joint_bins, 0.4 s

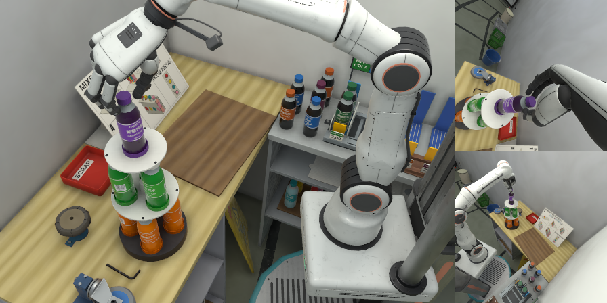R joints 9 -3 81 1 77 -83, 616 -12 527, 24 -21 -95, 72 69 4, 39, tips 21 36 176, 33 96 178, 9 97 178, -14 57 91, -30 56 83. Torso joints 528. Camera 360 670 1125, 4 -67 -74, -100 -6 0

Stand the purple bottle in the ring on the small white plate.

128 130 121 125 134 128 106 128 119 128 128 137 128 128 137 128 128 128 130 128 128 129 128
